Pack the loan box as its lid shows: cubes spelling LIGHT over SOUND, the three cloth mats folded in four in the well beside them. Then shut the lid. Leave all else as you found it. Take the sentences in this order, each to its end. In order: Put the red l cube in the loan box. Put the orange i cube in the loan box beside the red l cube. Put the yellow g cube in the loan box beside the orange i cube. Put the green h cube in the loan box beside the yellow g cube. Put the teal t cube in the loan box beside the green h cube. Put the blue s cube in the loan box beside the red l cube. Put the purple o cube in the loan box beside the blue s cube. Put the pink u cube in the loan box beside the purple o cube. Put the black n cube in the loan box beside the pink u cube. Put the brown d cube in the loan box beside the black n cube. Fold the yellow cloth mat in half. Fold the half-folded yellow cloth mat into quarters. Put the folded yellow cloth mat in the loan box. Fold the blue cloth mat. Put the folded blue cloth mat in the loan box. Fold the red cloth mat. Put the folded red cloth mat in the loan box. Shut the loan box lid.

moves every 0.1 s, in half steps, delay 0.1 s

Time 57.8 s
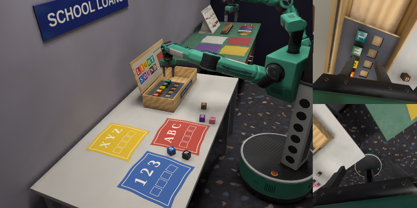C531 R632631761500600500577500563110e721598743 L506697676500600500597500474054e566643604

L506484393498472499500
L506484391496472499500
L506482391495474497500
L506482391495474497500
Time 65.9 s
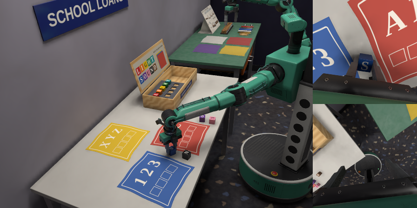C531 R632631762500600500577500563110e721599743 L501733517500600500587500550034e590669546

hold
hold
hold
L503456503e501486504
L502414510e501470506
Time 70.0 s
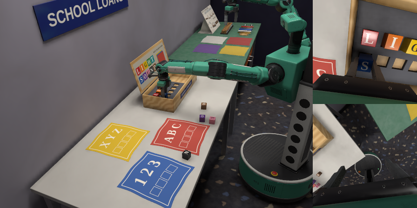C531 R632631762500600500577500563110e721599743 L496716636500600500541500591034e571647582

L504512499
hold
hold
L502498500498500500510
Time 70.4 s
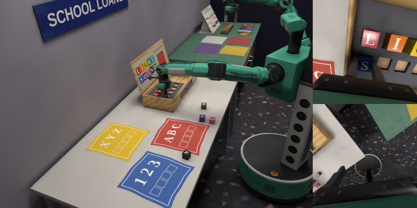C531 R632631762500600500577500563110e721598743 L496719636500600500541500591034e571648582

L502498500500500500508
L502498500500500500500
hold
hold
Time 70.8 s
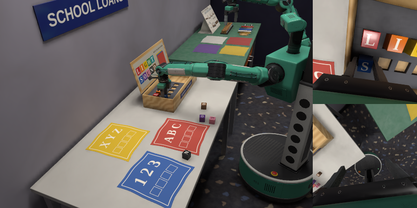C531 R632631762500600500577500563110e721599743 L496719636500600500541500591042e571648582

hold
L504454499
L504418499
L504432501
L504474499
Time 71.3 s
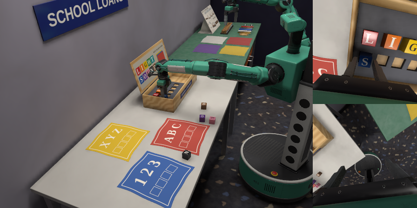C531 R632631761500600500577500563110e721598743 L496711636500600500541500591042e572645582

hold
hold
L530480478500500500512e514496472
L557464457500498500500
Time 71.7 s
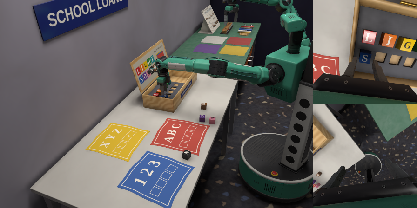C531 R632631762500600500577500563110e721599743 L495708636500600500541500591042e572644582

L567468446500496500500
L564486449500494500500e526548421
L559494454500492500500e524546432
L557498457500492498500e534512446
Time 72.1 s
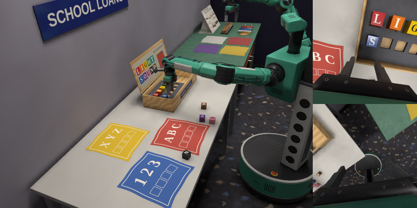C531 R633631761500600500577500563110e721598743 L508703627499600500539500592054e579649566

L557498457498492499500e546468460
L564496449498492500500e557452457
L572496443500492500500e567456453
L576498440500490498500e571460454
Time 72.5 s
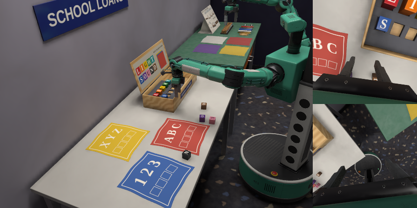C531 R632631762500600500577500563110e721599743 L519703618499600500533500594054e589646555

L575500438500490498500
L575498438500490498500
L576498440500490498500
L573504445500490500500
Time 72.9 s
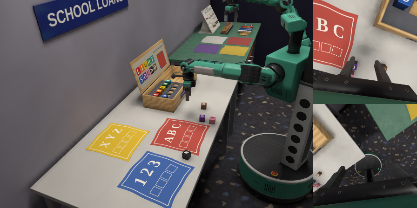C531 R632631761500600500577500563110e721599743 L535703605500600500527500596054e607637545

L564514451500492500500
L552530460
L536546472
L528558479
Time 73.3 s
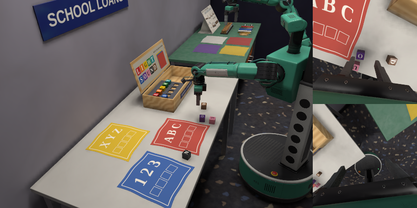C531 R633631761500600500577500563110e721599743 L548707594499600500521500598054e622634538

L526562479
L521544485
hold
L504500501
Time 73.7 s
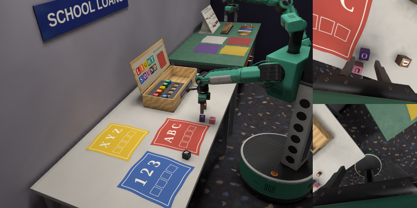C531 R632631761500600500577500563110e720599743 L553719590500600500521500598054e624635536

hold
hold
hold
L501524498500498500500
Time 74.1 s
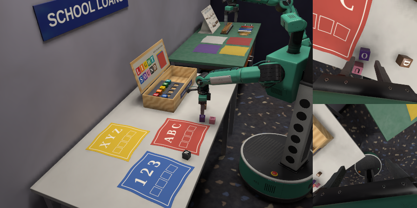C531 R632631762500600500577500563110e721599743 L554719590500600500521500598054e624635537

L500552498
L500566498
L500560498
L502536500500498500500
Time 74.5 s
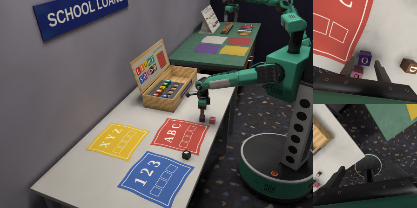C531 R632631762500600500577500563110e721599743 L553729590500600500520500598054e621637537

hold
hold
hold
L502498500500500502492
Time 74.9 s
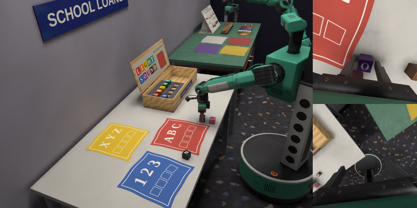C531 R632631762500600500577500563110e721599743 L553733590500600500520500598054e619638537

hold
hold
L502496500500500500492
hold
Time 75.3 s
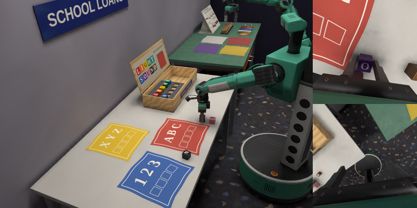C531 R632631762500600500577500563110e721599743 L553733590500600500520500598046e619638537

L502498500500500500492
hold
L504498499500500500492
hold
hold
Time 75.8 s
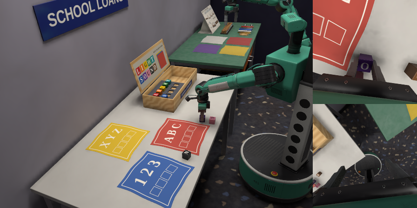C531 R632631762500600500577500563110e721599743 L553733590500600500520500598034e619638537

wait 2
L499456504
L494418510
L481408523500502500500
L467424541500504500500
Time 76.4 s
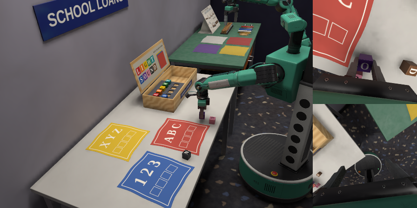C531 R632631761500600500577500563110e721599743 L552725591500600500519500598034e621636537

L452434557500506500500
L446440565500506500500
L447444567500506500500
L445446567500506500500
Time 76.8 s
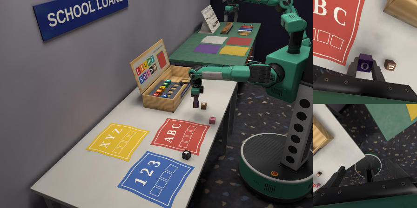C531 R632631762500600500577500563110e720599743 L543711602500600500523500597034e612638541

L443456570500506502500e420530545
L442472572500508502500e419536549
L445486567500510502500e422542550
L449494562500508502500e427554547
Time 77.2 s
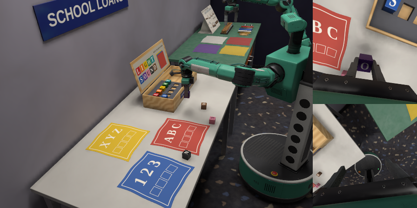C531 R632631762500600500577500563110e721599743 L530702616500600500528500596034e595644550

L454498557500508502500
L457498552500506500500
L459498549500506500500e466468564
L456496556500508502500e476436578
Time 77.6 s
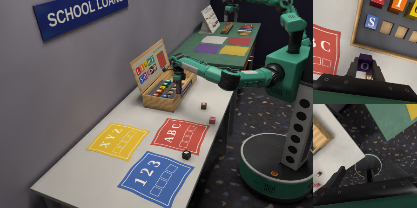C531 R632631761500600500577500563110e721598743 L519701628501600499533500594034e582651560

L449496566501510504500e474436593
L444502572502510501500
L451520562
L464536544500504502500
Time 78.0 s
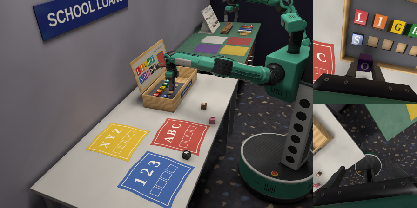C531 R632631762500600500577500563110e721599743 L508702642501600499539500592034e576640578

L478548528
L488548517
L496530509
hold
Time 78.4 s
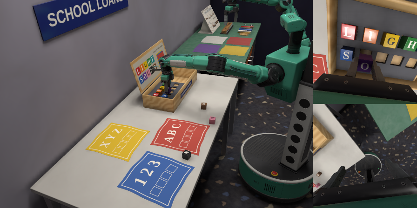C531 R632631761500600500577500563110e721598743 L502712649500600499541500591034e571641588

hold
hold
hold
L503508497
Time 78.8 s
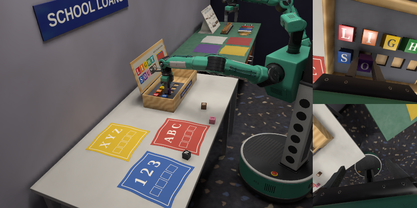C531 R632631762500600500577500563110e721598743 L502713649500600500541500591034e571642588

L503518497
L503524497
L502522500
L502512501
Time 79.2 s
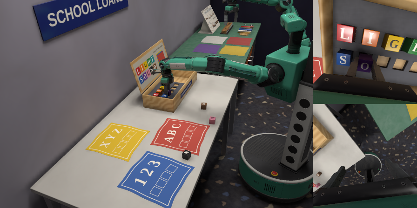C531 R632631762500600500577500563110e721599743 L502717649500600499541500591034e570643588

L504502501
L504498499
hold
hold
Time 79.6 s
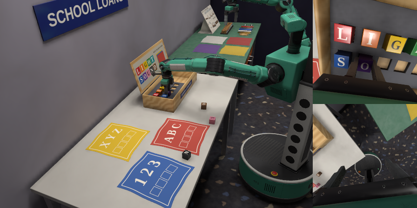C531 R632631762500600500577500563110e721599743 L502719649500600500541500591034e570643588

hold
L502498500500500500510
L502498500500500500508
hold
L504496499
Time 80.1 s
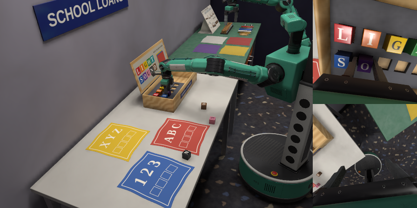C531 R632631762500600500577500563110e721599743 L501719649500600500541500591042e570644588

hold
hold
hold
L502456500
L502422500
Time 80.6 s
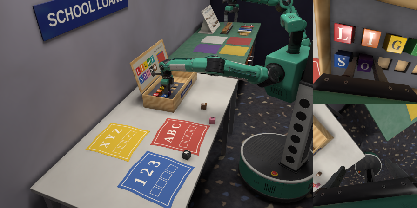C531 R632631762500600500577500563110e721599743 L502718649500600500541500591042e570643588

L504434501
hold
L502496500
hold
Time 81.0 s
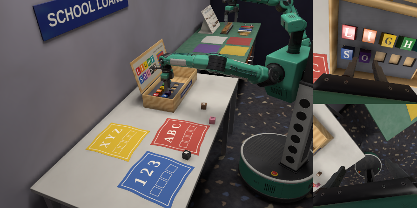C531 R632631762500600500577500563110e721598743 L502708649500600500541500591042e572640588

L505494497500500502512
L527480475500502502500
L548466453500508500500e524502438
L556470445500520500500e527512427
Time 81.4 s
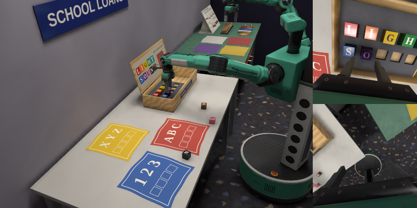C531 R632632762500600500577500563110e721598743 L505706646500600500542500591054e573640584

L553484448500530500500
L550496451500536498500
L550500453500536498500
L552498452500536498500
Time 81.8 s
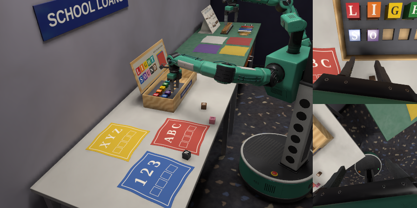C531 R632631761500600500577500563110e721599743 L515703635500600500561500580054e579646568

L552498452498538500500e525538444
L550498453498538500500e534512453
L550496453498536499500e541490457
L550498453500536498500
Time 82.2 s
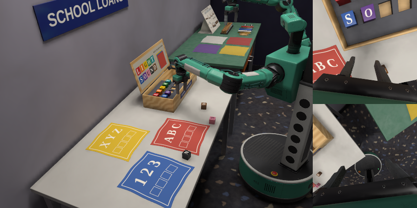C531 R632631761500600500577500563110e721599743 L525703625499600501580500560054e585654555

L550498451500536498500
L549500449500536498500
L551498450500536500500
L550498453500536500500
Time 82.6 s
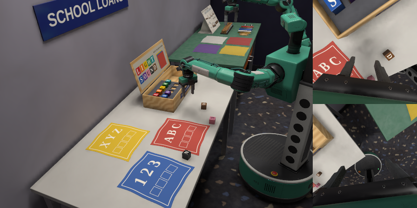C531 R632631762500600500577500563110e721599743 L535703615500600501593500537054e596649547

L550496453498536500500
L550498451498536499500
L550498453500536498500
L550498453500536500500
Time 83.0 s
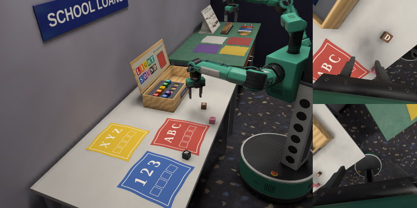C531 R632631762500600500577500563110e721599743 L546703605500600500599500511054e609644539

L550496453500536500500
L550496451500536500500
L548498453500536500500
L547504455500534500500
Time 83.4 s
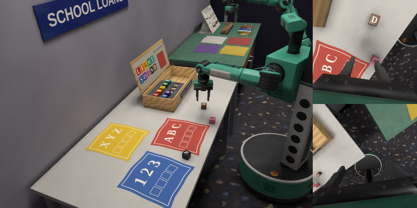C531 R632631762500600500577500563110e721599743 L556703595499600500599501485054e623643533

L545512458500532498500
L538532464500520498500
L530550470500508500500
L527562475
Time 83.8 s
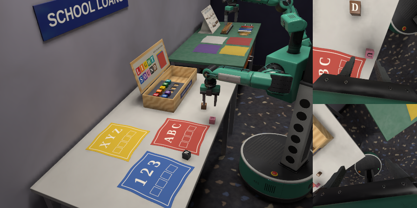C531 R632631761500600500577500563110e720599743 L564708587500600500594500466054e635645528

L525564477
L517542485
L509514494
hold
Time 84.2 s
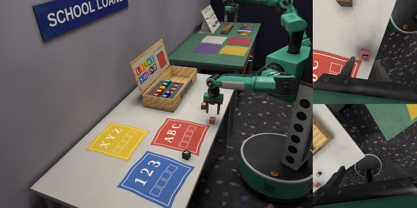C531 R632631761500600500577500563110e720599743 L568719583500600501594500466054e640647526

hold
L502524500
L500552500500498500500
L500564500
